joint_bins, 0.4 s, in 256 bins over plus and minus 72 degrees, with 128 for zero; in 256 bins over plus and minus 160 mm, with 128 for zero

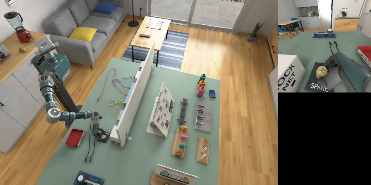R joints 83 52 -116 93 -147 81 -4, 606 -375 871, 61 -11 -78, -18 -98 0, 27, tips 15 16 125, 15 73 126, 6 44 74, -10 40 66, -21 39 59. Torso joints 720. Base. Camera 1089 -829 2289, -17 57 -80, 96 28 -1

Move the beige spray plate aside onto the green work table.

128 128 128 128 128 128 128 12 129 138 126 129 118 125 128 128 124 128 128 124 129 129 124 128 128 128 128
